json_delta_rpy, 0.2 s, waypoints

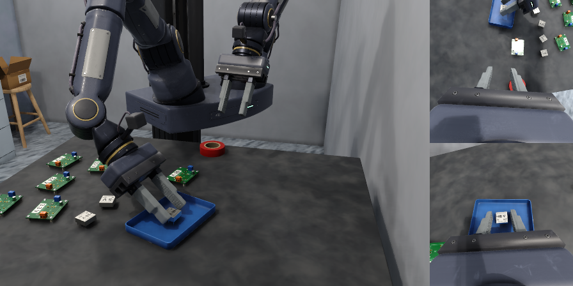R 544 -509 27, 71 30 -64, 39 -92 0, 40. L 434 -261 134, 21 -50 -84, -92 -39 0, 40. Camera 1040 -834 396, -70 60 -38, 65 76 0

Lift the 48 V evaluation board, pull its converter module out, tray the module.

{"right": {"position": {"x": 0.1, "y": -0.1, "z": 4.5}}, "left": {"position": {"x": -0.2, "y": -0.2, "z": 0.0}}}
